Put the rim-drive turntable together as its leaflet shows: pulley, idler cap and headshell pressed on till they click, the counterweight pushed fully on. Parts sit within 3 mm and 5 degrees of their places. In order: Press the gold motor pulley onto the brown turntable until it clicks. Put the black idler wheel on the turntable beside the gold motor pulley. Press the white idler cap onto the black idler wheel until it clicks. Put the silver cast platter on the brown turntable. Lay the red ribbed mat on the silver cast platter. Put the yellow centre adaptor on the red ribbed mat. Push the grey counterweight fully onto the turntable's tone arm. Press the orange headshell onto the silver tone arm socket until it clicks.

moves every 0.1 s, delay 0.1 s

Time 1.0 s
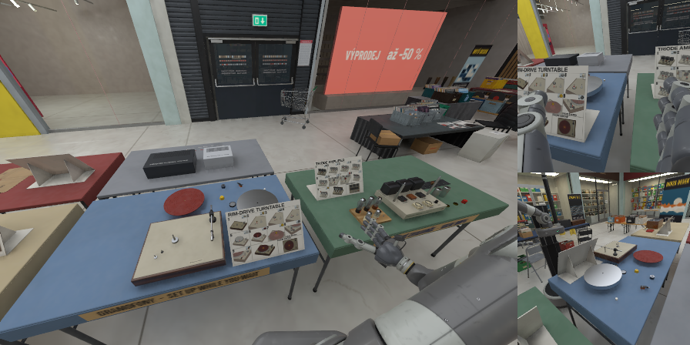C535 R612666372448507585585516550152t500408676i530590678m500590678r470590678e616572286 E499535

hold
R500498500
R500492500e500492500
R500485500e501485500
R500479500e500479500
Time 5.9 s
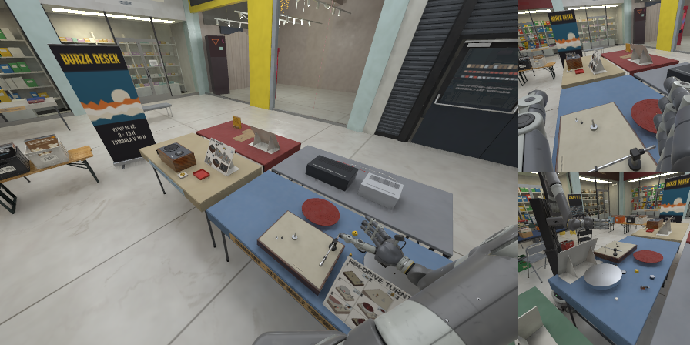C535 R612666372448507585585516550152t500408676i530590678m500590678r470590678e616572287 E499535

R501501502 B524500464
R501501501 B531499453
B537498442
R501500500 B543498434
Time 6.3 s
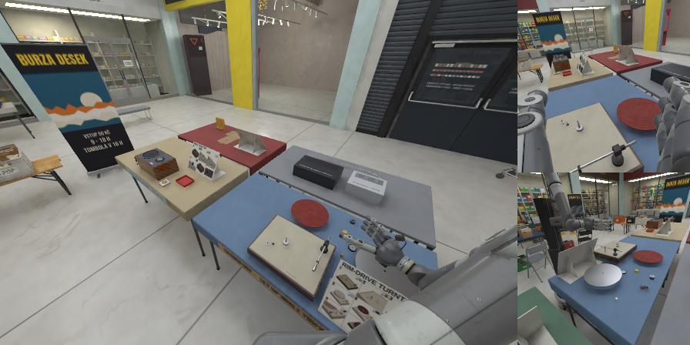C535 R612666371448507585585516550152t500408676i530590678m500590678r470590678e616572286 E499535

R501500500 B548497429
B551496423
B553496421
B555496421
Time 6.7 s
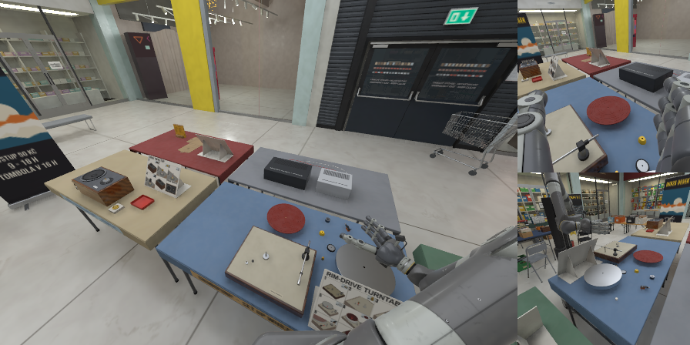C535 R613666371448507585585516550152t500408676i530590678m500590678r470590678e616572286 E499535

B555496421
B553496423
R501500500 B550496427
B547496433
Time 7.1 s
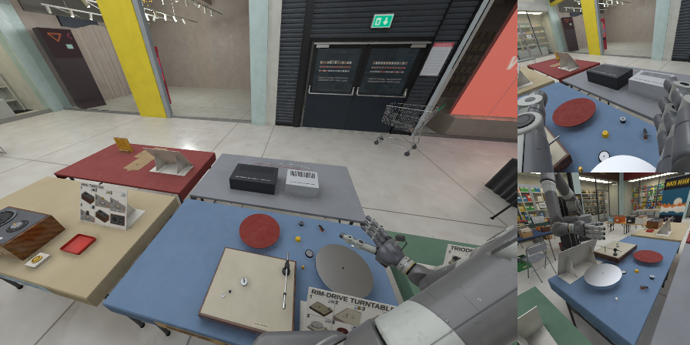C535 R613666371448507585585516550152t500408676i530590678m500590678r470590678e616572285 E499535

B542497441
R499500500 B536497450
B529498460
B522498472
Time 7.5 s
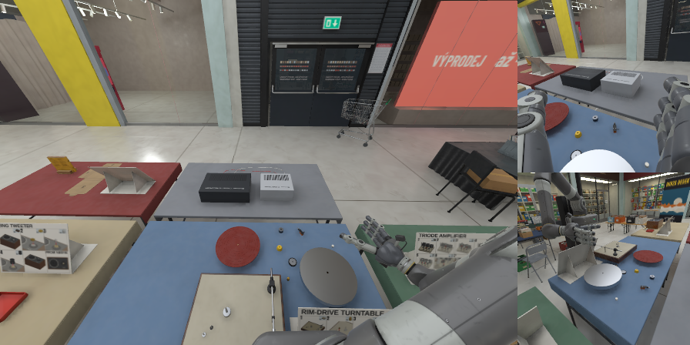C535 R613666371448507585585516550152t500408676i530590678m500590678r470590678e616572285 E499535

R499499500 B514499482
B506499492
R498499499
hold
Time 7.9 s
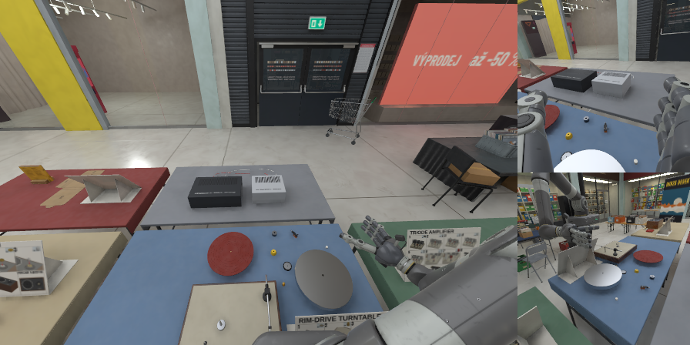C535 R612666371448507585585516550152t500408676i530590678m500590678r470590678e616572286 E499535

hold
hold
hold
hold
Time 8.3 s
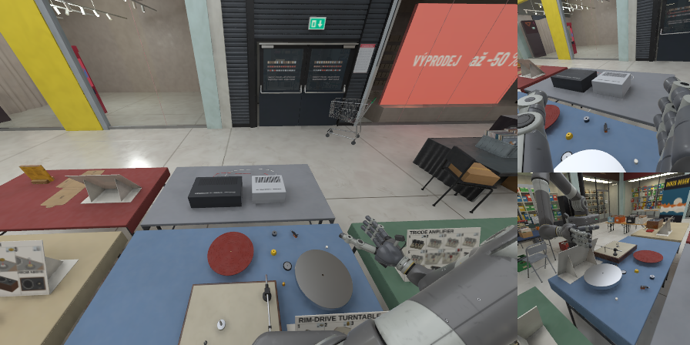C535 R612666371448507585585516550152t500408676i530590678m500590678r470590678e616572286 E499535

B500500500 E500501
E495516
E485544
E475575
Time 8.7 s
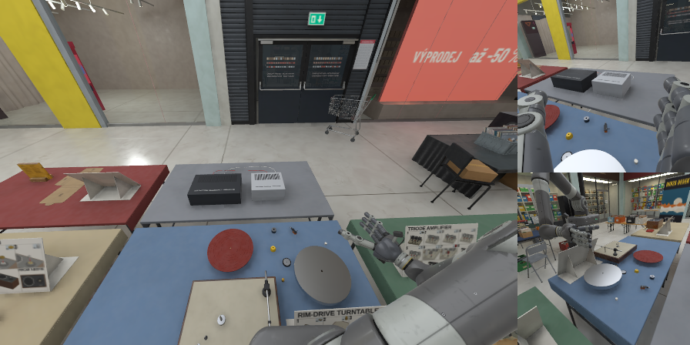C539 R609665374446507584584516552152t500408676i530590678m500590678r470590678e614570289 E498539

E469593
E470590
E478566
hold
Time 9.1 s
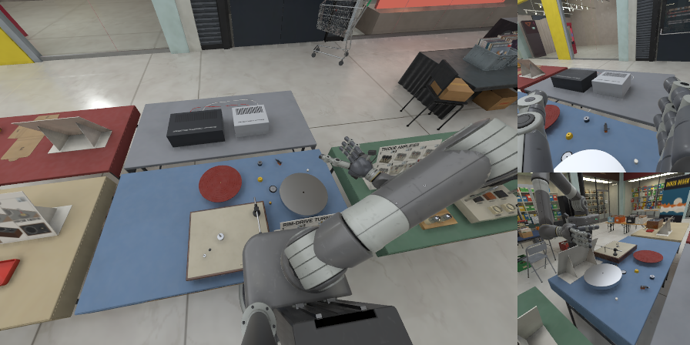C560 R590657390437507577577516562152t500408676i530590678m500590678r470590678e606562306 E491560

hold
hold
hold
hold
hold
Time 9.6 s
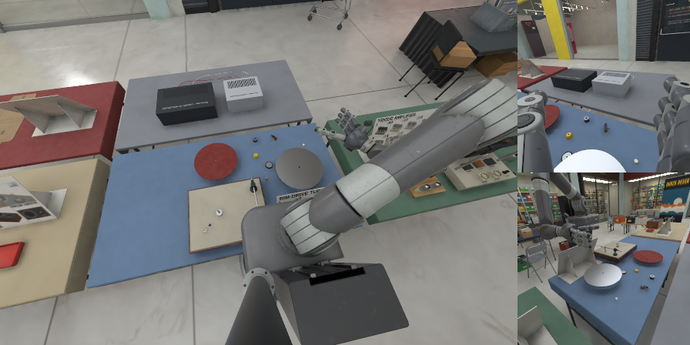C563 R587656393435507576576516563152t500408676i530590678m500590678r470590678e605561309 E490563

hold
Ri500503499r500503499
Ri500513494r500513494
Ri500520490r500520490
Ri500528483r500528483
Ri500521485r500521485
Ri500511491r500511491
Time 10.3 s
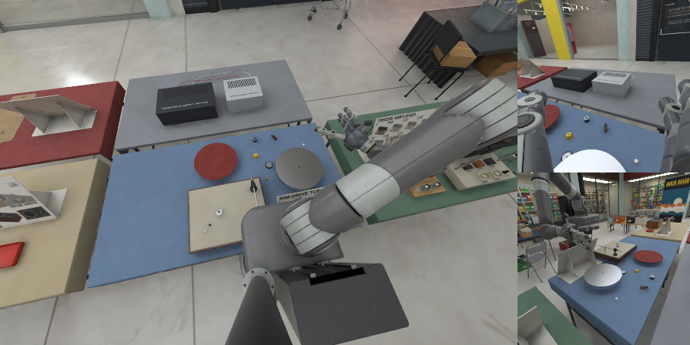C563 R587656393435507576576516563152t500407676i530616665m500590678r470616665e605561309 E490563

Ri500505496r500505496
hold
Rt500501500i500507494m500499500r500507494
R497504499500498498500t500509500m500491500
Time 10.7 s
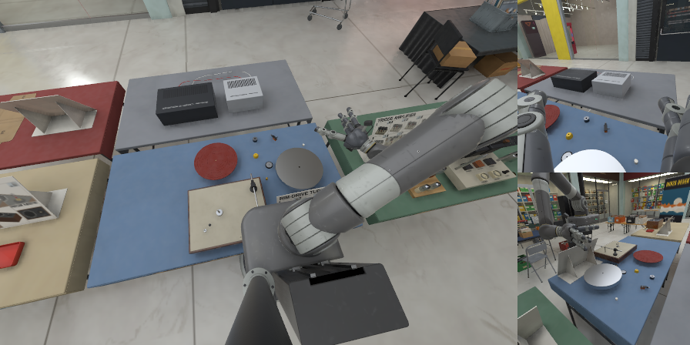C563 R587656393435507576576516563152t500407676i530621661m500590678r470621661e605561309 E490563

R492510498500495495500t500512500m500488500
R486516496500492491500t500511499m500489499
R481521495501489488500t500509499m500490499
R480523495501488487500t500507500m500489500
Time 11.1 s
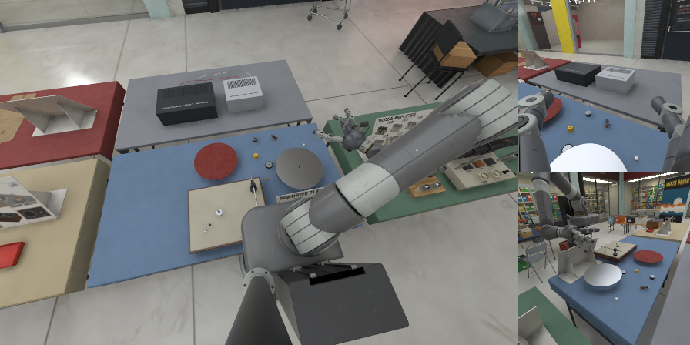C563 R583661391430513570571508570134t500420676i530625657m500577678r470625657e604563312 E490563

R480522495500487486500t500507500m500488500
R480521495500487486500t500507500m500488500
R481520496500487486500t500507500m500488500
R482520496500487486500t500508500m500488500
